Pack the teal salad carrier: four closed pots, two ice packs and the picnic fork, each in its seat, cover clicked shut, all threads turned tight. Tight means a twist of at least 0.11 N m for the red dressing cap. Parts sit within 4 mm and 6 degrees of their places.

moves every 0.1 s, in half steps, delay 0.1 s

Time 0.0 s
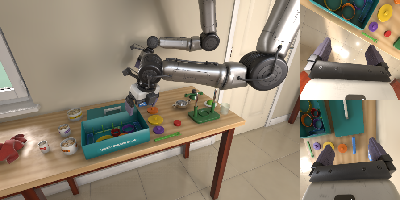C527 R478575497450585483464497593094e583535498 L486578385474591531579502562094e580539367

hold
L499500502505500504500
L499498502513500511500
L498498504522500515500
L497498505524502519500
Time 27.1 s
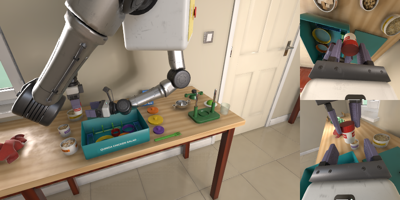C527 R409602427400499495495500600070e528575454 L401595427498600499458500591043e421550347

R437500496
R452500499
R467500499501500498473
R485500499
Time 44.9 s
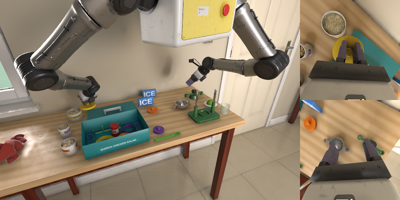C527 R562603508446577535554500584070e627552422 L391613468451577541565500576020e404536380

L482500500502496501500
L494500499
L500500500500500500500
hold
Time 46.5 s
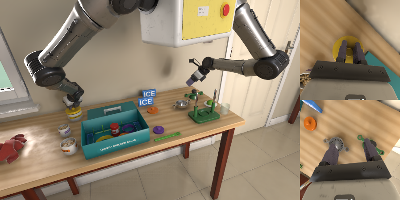C527 R562603508446577535554500584070e627552422 L368623471450577540563500578020e406538390

L500526500
L504520497
hold
L504520495498500499500
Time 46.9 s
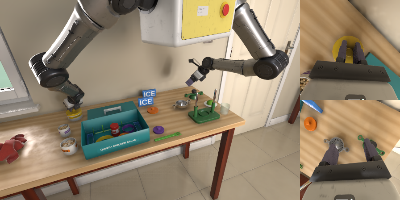C527 R561603508446577535554500584070e627552422 L367624471450576541563500578020e407539391

hold
hold
L504502495
L507482495
L518458482
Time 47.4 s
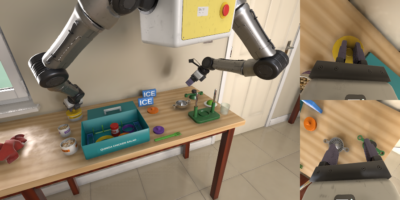C527 R562603508446577535554500584070e627552422 L368624471450577540563500578020e406538389

L528440469500498500500
L548440448500496500500
L568442433500494500500
L576440426500494500500
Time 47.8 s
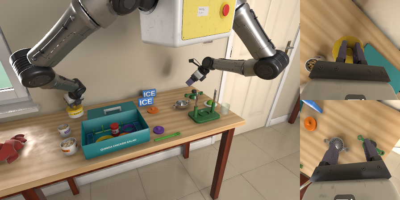C527 R562603508446577535554500584070e627552422 L381610458449577538561501580020e401531374

L574442425500494500500
L576450421500492500500
L580460419500492500500
L582472418500494500500e504480442
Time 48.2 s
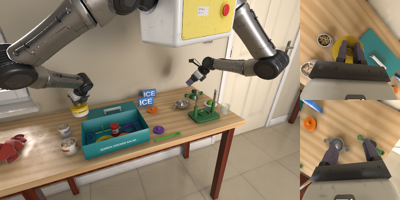C527 R562603508446577535554500584070e627552422 L398600441447577535556501583020e401526358

L583484416502494501500e508486448
L584492414502492501500
L586498415500492500500
L579500421498494499500
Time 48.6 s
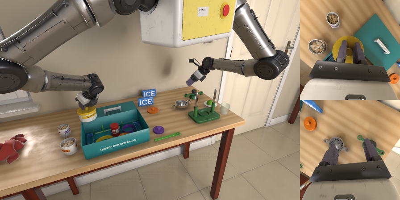C527 R562603508446577535554500584070e628552422 L414598425445577533553501585020e403524347

L571500428500494500500
L559498438500494500500
L551498451500496500500
L536500467
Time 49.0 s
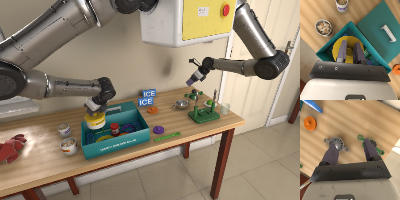C527 R562603508446577535554500584070e627552422 L427598412444577531549501587020e407525340

L525500477500498500500
L512500488
hold
L500500500
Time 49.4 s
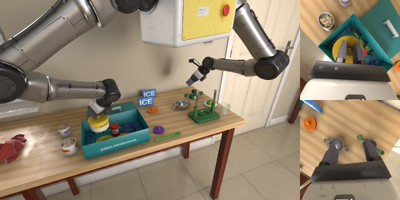C527 R562603508446577535554500584070e627552422 L430598408444577531549501587020e408526339

hold
L502502496
L511514487
L519530480
L518556482
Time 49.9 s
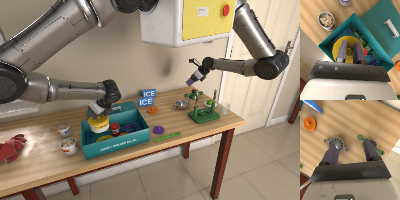C527 R562603508446577535554500584070e627553422 L432600407444577531549501587020e410528339

L509572491
L504568497e514532518
L501554498
L500542500
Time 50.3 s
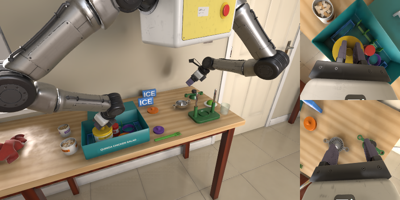C527 R562603508446577535554500584070e627552422 L434616405444577531549501587020e413535342

L500534500
L500530500
L500526500
L501514498
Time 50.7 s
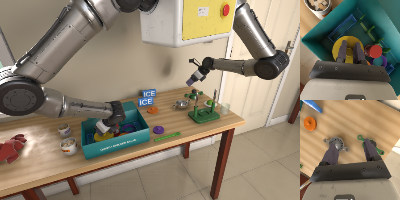C527 R562603508446577535554500584070e627552422 L434622405444577531549501587020e415538343

hold
hold
hold
L500500500498500499510
hold
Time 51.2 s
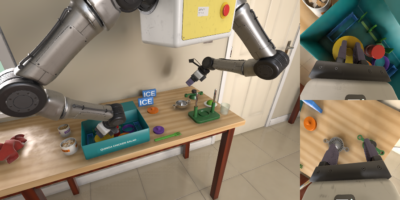C527 R562603508446577535554500584070e627552422 L434623405444577531549501587020e415538343

hold
hold
hold
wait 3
L500478500
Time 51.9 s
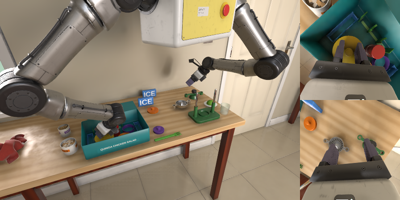C527 R562603508446577535554500584070e627552422 L434623405444577530549501587030e415538343

L503454504500500500516
L514446518500504500500
L530452539500510500500
L555470569501520498500
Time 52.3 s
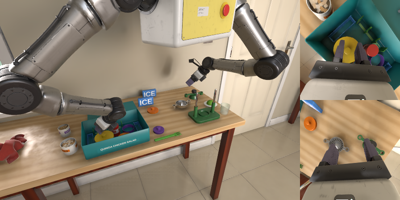C527 R562603508446577535554500584070e627552422 L436614407445577531551501586030e413536343

L575490592501526498500e518554562
L583500603500528500500e526564579
L584502606500528500500e530560584
L583500603500528500500e532554585
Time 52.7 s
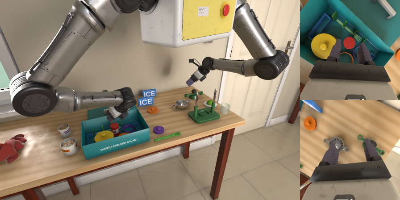C527 R562603508446577535554500584070e627552422 L454612430453578543568501573046e418549359

L582500600500528500500e535548588
L584500601501530498500
L584500601501530498500
L583508598500528500500
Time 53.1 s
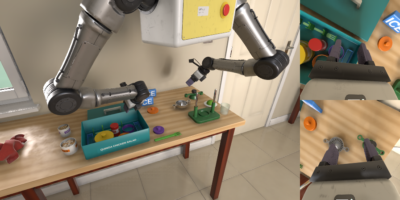C527 R562603508446577535554500584070e627552422 L470612449463578551581500559046e427558378

L583516598500528500500
L578530591499526497500
L570542581499524497500
L553546564500520500500
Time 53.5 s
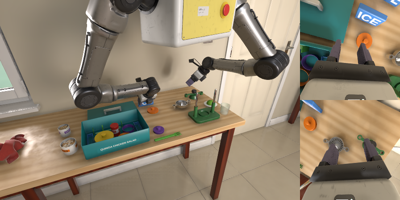C527 R562603508446577535554500584070e627552422 L487617470474578557591500542046e438563397

L543544550500514500500
L530534535501510498500
L520524523501508498500
L508512511
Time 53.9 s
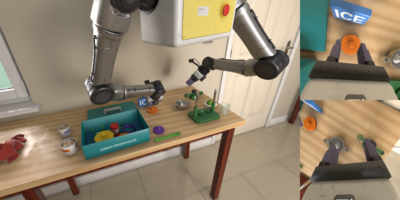C527 R562603508446577535554500584070e627552422 L496626481480578560595500532046e445564405

hold
L499500497
hold
hold
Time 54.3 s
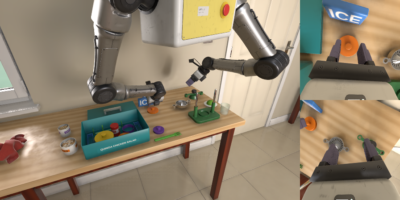C527 R562603508446577535554500584070e627552422 L497626481480578560595500531046e445564405

hold
L498512508
L495524515
L494528517
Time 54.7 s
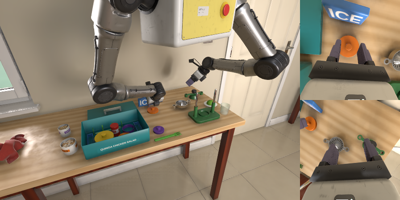C527 R562603508446577535554500584070e627552422 L496630483480578560595500531046e447565406

L496528513
L498526508
L499522502
L500512500
